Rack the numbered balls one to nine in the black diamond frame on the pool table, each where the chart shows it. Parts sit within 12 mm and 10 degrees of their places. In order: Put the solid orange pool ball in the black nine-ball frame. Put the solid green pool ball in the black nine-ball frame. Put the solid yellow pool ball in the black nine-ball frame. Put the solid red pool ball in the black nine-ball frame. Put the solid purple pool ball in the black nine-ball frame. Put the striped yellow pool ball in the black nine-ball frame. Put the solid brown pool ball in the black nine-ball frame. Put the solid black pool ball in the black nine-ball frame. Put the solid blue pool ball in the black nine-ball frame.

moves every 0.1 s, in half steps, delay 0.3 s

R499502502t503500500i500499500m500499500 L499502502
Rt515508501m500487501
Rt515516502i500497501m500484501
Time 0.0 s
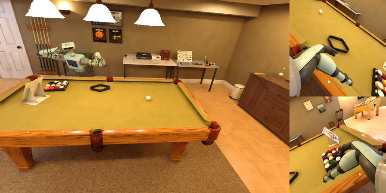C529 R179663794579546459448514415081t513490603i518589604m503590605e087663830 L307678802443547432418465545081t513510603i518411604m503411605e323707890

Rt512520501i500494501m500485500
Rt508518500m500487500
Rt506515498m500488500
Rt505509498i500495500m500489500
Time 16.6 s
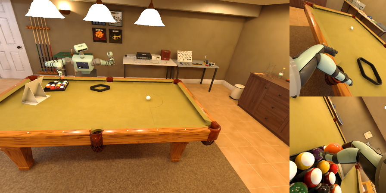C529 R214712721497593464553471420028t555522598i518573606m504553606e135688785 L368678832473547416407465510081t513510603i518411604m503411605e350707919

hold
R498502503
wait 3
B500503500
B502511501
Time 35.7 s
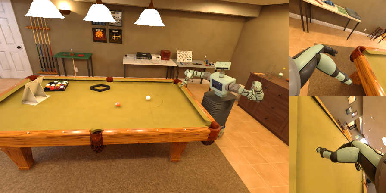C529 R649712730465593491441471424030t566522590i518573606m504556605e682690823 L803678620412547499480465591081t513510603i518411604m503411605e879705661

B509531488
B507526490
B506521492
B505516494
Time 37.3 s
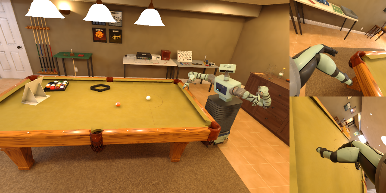C529 R652712711465593494436471429030t566522590i518573606m504556605e692690802 L797678589412547505487465593081t513510603i518411604m503411605e876705625

B501520489
B502525487
B502529485
B502532482
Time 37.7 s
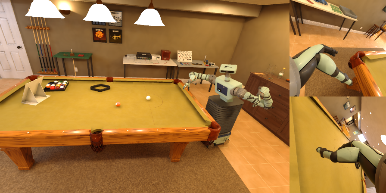C529 R654712710465593495434471431030t566522590i518573606m504556605e695690799 L795678584412547507489465593081t513510603i518411604m503411605e875705619

B503535480
B504539478
R497504498 B504543477
B503547475
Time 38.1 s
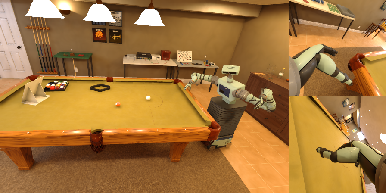C529 R658712705464593497431471434030t566522590i518573606m504556605e703690793 L792678572413547512494465593081t513510603i518411604m503411605e874705604

B504550472
B505552471
B505555470
B505559468
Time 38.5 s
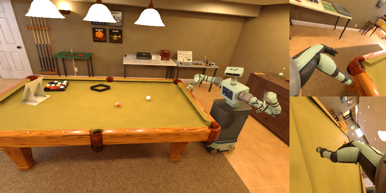C529 R662712697464593499426471440030t566522590i518573606m504556605e714690782 L786678555414547519501465594081t513510603i518411604m503411605e871705582

B505561466
B506562465
B506565464
B506567463
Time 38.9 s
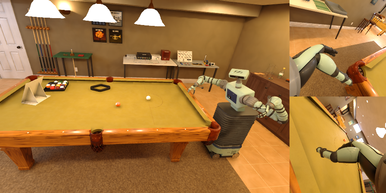C529 R667713687464593503420471447030t566522590i518573606m504556605e726690767 L777678534416547527510465593081t513510603i518411604m503411605e863705552

B506568463
B506570462
B507572460
B507573460
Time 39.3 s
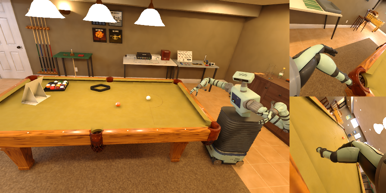C529 R672712677465593506416471455030t566522590i518573606m504556605e740690748 L766678513419547535519465592081t513510603i518411604m503411605e852705520

B507573460
B507573460
B508573458
B510573457
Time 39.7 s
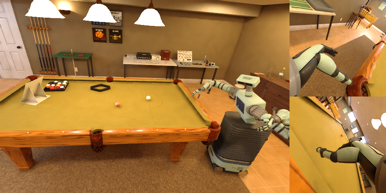C529 R676712661466593511410471467030t566522590i518573606m504556605e751690725 L747678486424547546531465588081t513510603i518411604m503411605e835705485

B508574460
B506574461
B506572461
B507571461
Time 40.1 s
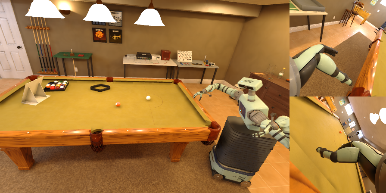C529 R677713648468593515407471479030t566522590i518573606m504556605e761689701 L725678465431547555543465583081t513510603i518411604m503411605e814707453

B507570461
B506568462
B507567464
B507566465
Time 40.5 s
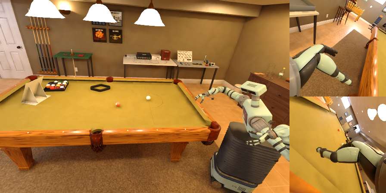C529 R677712633470593519405471491030t566522590i518573606m504556605e766689675 L703678446438547563552465578081t513510603i518411604m503411605e789707423

B505563465
B505560466
B505558468
L500502500 B504556469
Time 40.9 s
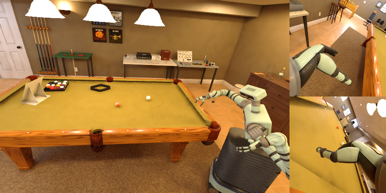C529 R674712619472593523404471501030t566522590i518573606m504556605e771689652 L678678430446547570561464571081t513510603i518411604m503411605e764707398

B504553471
B504550473
B503547474
B503543476
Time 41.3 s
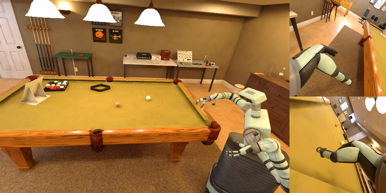C529 R672712608475593525405471511030t566522590i518573606m504556605e772689631 L657678420453547575568465565081t513510603i518411604m503411605e739707379

B503540478
B503536480
B503532482
B502529484
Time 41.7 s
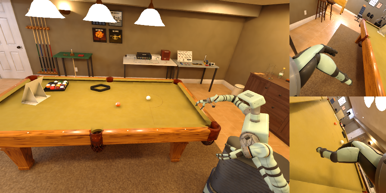C529 R670712600476593527406471517030t566522590i518573606m504556605e771688614 L642678413458547578572465560081t513510603i518411604m503411605e718707366

B502525486
B502520489
B501516491
B501513493
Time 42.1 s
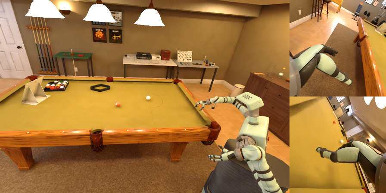C529 R667712594478593528407471523030t566522590i518573606m504556605e769688602 L628678409463547580575465555081t513510603i518411604m503411605e702707357

B501509495
hold
B500502499
B502503500
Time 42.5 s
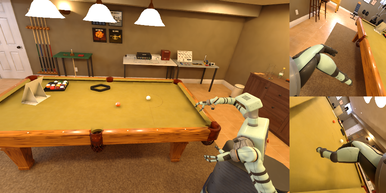C529 R666712591479593529408471526030t566522590i518573606m504556605e767688596 L622678407465547581577465553081t513510603i518411604m503411605e693707353

B505506499
B508510499
B511514498
B514517498
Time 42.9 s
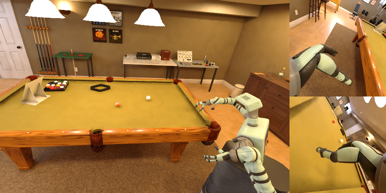C529 R666712591479593529408471526030t566522590i518573606m504556605e767688595 L621678407465547581577465553081t513510603i518411604m503411605e691707352

B516520497
B518523497
B521527496
B523530496
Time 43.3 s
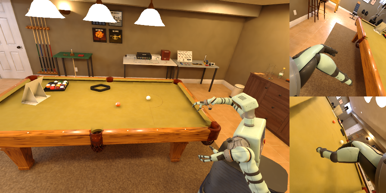C529 R657712590479593529408471527030t566522590i518573606m504556605e760689593 L611678407466547581577465553081t513510603i518411604m503411605e683707351

B525532496
B527535495
B530538495
B532540495
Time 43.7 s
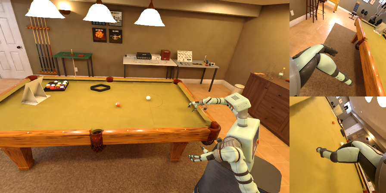C529 R644712588479593529408471528030t566522590i518573606m504556605e747689590 L596678405467547582578465552081t513510603i518411604m503411605e668707350

B533543494
B535545494
B537547493
B539549493
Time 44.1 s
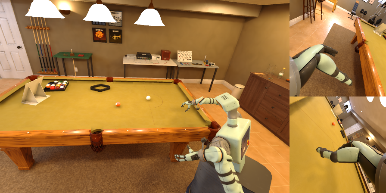C529 R624712586480593529409471529030t566522590i518573606m504556605e728689587 L573678404468547582579465550081t513510603i518411604m503411605e645707347

B540551493
B541552493
B542554493
B543555493
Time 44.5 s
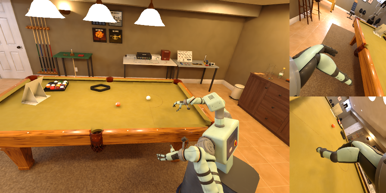C529 R601712584480593530409471531030t566522590i518573606m504556605e705689583 L545678403470547583580465549081t513510603i518411604m503411605e617707345

B544556492
B545557492
B546557492
B546558492
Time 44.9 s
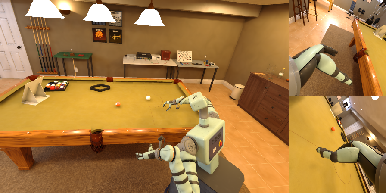C529 R573712582481593530410471533030t566522590i518573606m504556605e678689578 L514678402472547584581465547081t513510603i518411604m503411605e585707342

B546558492
B545558492
B545558492
B546558492
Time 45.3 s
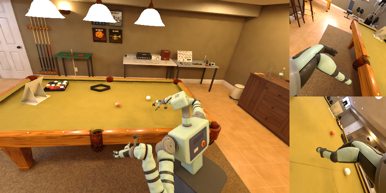C529 R548712581482593531411471535030t566522590i518573606m504556605e649689575 L484678403474547584582465545081t513510603i518411604m503411605e549707341

B545557493
B544556493
B544555492
B543554492
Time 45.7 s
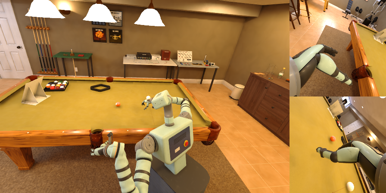C529 R515712580483593531412471537030t566522590i518573606m504556605e619688571 L447678403476547585583465543081t513510603i518411604m503411605e514707340

B541552493
B540551493
B539550493
B537548494
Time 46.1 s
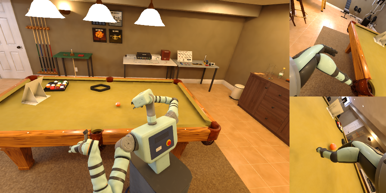C529 R490712580484593532413471539030t566522590i518573606m504556605e591688569 L419678405478547585584465541081t513510603i518411604m503411605e481707341

B536545494
B534543494
B532541494
B531539495
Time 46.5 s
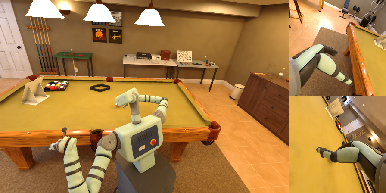C529 R462712580484593532414471541030t566522590i518573606m504556605e566688567 L386678407480547586585465539081t513510603i518411604m503411605e451707341

B529536495
B526533495
B523530496
B521527496
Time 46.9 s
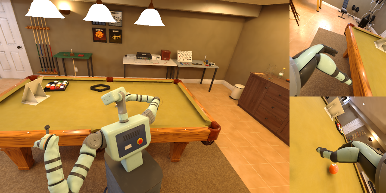C529 R442712581485593532414471543030t566522590i518573606m504556605e545688567 L363678410481547586586465538081t513510603i518411604m503411605e426707343

B519524497
B517522497
B514519498
B511515498
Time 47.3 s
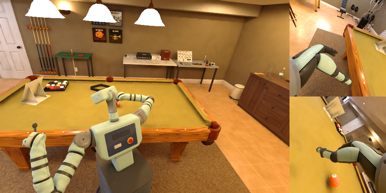C529 R429712582485593532415471544030t566522590i518573606m504556605e529688566 L348678411483547587586465537081t513510603i518411604m503411605e407707344

B509511498
B506507499
B503504500
hold
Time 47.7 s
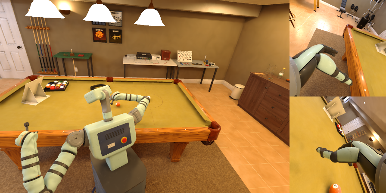C529 R418713583486594532415472544030t566522590i518573606m504556605e519689566 L335679413484547587586464536081t513510603i518411604m503411605e395707345

hold
hold
hold
hold
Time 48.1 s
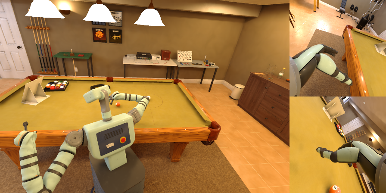C529 R417712583485593533415471545030t566522590i518573606m504556605e517688566 L335678413483547587586465536081t513510603i518411604m503411605e393707345

hold
R512504515500504500500
R524508533497506501500
R536512551496508502500
R542516562497512501500
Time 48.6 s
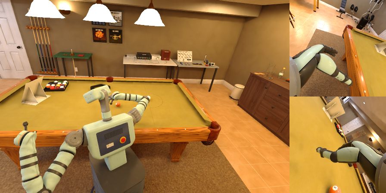C529 R417712584486593533415471545030t566522590i518573606m504556605e517688566 L335678413483547587586465536081t513510603i518411604m503411605e393707345

R548518571496514499500
R552518576494516501500
R554518577494516501500
R552522576494514501500
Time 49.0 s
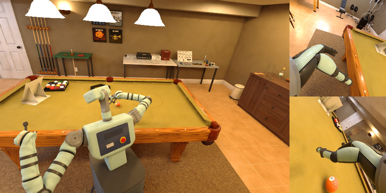C529 R425715596488594531419472552030t566522590i518573606m504556605e523688564 L335678413483547587586465536081t513510603i518411604m503411605e393707345

R550528572497514501500
R545536566497514501500
R534542547497510501500
R520544528500506500500
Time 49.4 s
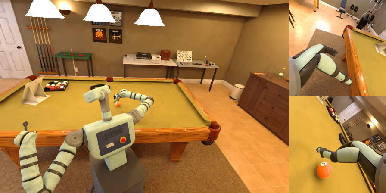C529 R437720613490596527426475562030t566522590i518573606m504556605e528687562 L335678413483547587586465536081t513510603i518411604m503411605e393707345

R509528511500504500500
hold
hold
R501524496501502503500
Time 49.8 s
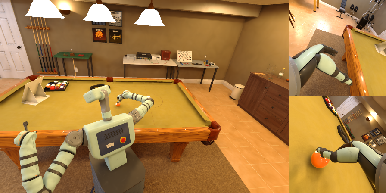C529 R443728622492596526430476567030t566522590i518573606m504556605e529690561 L335678413483547587586465536081t513510603i518411604m503411605e393707345

R501548496501504506500
R501544498
R500532500502502501500
R497524501
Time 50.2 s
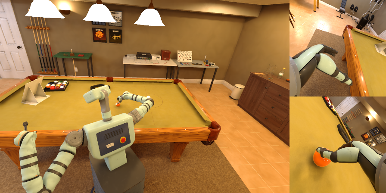C529 R443732622491596526431475568030t566522590i518573606m504556605e529692561 L335678413483547587586465536081t513510603i518411604m503411605e393707345

R497518501
R499514497
R499512497
R499508497
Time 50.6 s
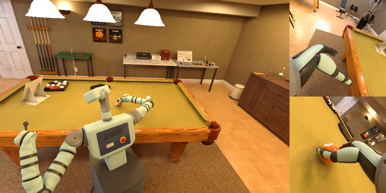C529 R443738623490596527433473569030t566522590i518573606m504556605e528696561 L335678413483547587586465536081t513510603i518411604m503411605e393707345

hold
hold
hold
R501500498
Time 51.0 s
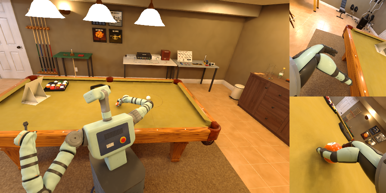C529 R442741622490596527433473569030t566522590i518573606m504556605e528698561 L335678413483547587586465536081t513510603i518411604m503411605e393707345

R503500499
hold
R503500499
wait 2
Rt492504505i500496500m500497500
hold
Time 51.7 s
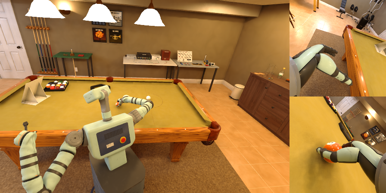C529 R442741622490596527433473569030t566522590i518573606m504556605e528697561 L335678413483547587586465536081t513510603i518411604m503411605e393707345

Rt492504505
Rt492505504i500497500
Rt491506503i500496499m499498499
Rt491507503i500496500m499496499
Rt492507503i500494500m499495498
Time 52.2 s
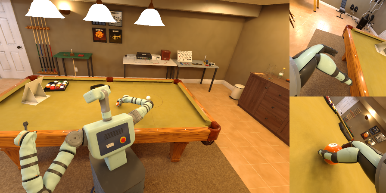C529 R442741622490596527433473569026t560523594i518570606m504553606e528697561 L335678413483547587586465536081t513510603i518411604m503411605e393707345

Rt494507502i501494500m501494498
Rt497508500
hold
hold
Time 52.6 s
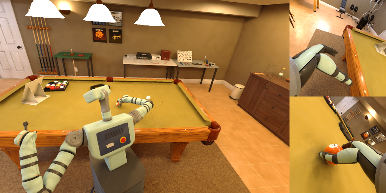C529 R442741623490596527433473569028t555522598i517571606m502553606e528697561 L335678413483547587586465536081t513510603i518411604m503411605e393707345

R501486498
R501470498
R499450497
R497434493
